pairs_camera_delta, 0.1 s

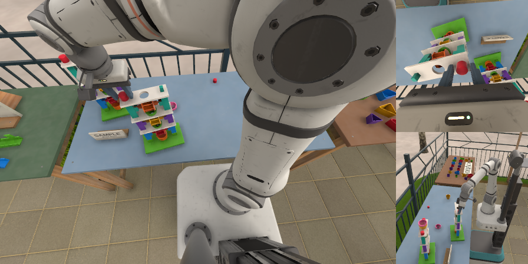R -241 -118 476, -3 30 95, -99 11 -6, 37. Base. Camera 704, 0 -49 -87

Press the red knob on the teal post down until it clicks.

position x=+0 y=-2 z=-3
